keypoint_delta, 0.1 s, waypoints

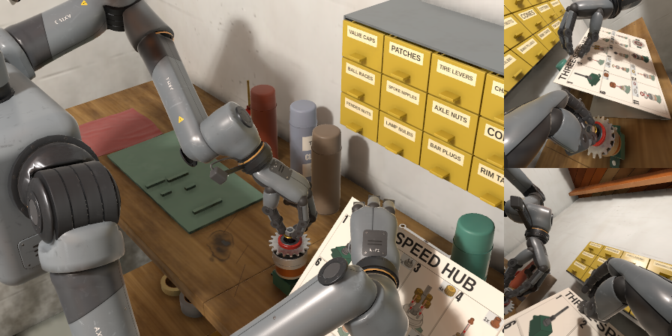R 151 649 816, 16 56 81, 8 -83 55, 12, tips 17 32 124, 25 61 124, 6 61 124, -14 61 121. L 31 738 930, 0 100 1, -97 0 26, 10, tips 17 -34 123, 25 -61 125, 6 -59 124, -13 -41 58. Base. Camera 1780, -3 54 84, 100 5 0

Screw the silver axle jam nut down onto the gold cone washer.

R499500499t500500500i500500500m500499500r500500500 L499499498512501503489501497t501492497i499507498m500504498r500500499 B500500500
